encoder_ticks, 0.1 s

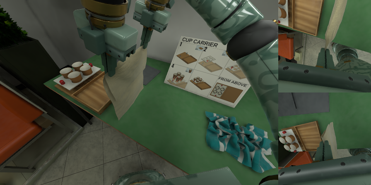R joints 111 22 -66 78 140 -132 145, 573 -92 327, 15 20 -97, -60 -76 -25, 2. L joints 141 13 -94 101 160 -121 89, 408 36 328, 15 18 -97, -59 -77 -23, 2. Torso joints 252. Base. Head -9 49. Camera 180 -12 483, 65 -10 -75, -15 -99 0
3308,2295,1299,2931,3637,550,3693,2,3647,2198,974,3201,3873,672,3062,2,252,0,0,2048,1950,2601

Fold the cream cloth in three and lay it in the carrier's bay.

3308,2294,1299,2930,3636,551,3693,2,3647,2198,974,3201,3873,672,3062,0,252,18,22,2048,1951,2601
